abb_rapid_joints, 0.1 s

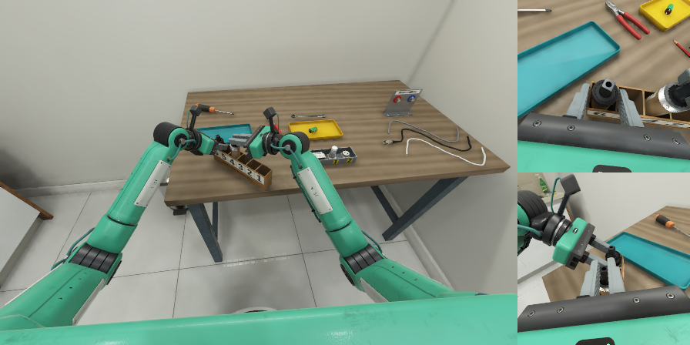R joints 30 7 -25 101 -125 56 -27, 661 42 142, 49 83 -26, 86 -51 -1, 13. L joints 37 21 -29 97 -135 68 -8, 716 105 76, 57 -51 -64, -67 -74 0, 43. Torso joints 583. Camera 134 -4 572, 66 -4 -75, -6 -100 0
T_ROB_R: MoveAbsJ [29.6,7.4,-25.2,101.3,-125.4,55.7,-27.2], vmax, fine, tool0;
T_ROB_R: g_MoveTo 12.5;
T_ROB_L: MoveAbsJ [36.9,21.4,-29.1,96.9,-135.2,68.4,-8.0], vmax, fine, tool0;
T_ROB_L: g_MoveTo 42.9;
Set_torso [583.4];

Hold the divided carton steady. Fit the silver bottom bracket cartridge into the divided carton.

T_ROB_R: MoveAbsJ [29.2,7.4,-25.3,101.0,-125.2,55.1,-27.8], vmax, fine, tool0;
T_ROB_R: g_MoveTo 0.0;
T_ROB_L: g_MoveTo 36.8;
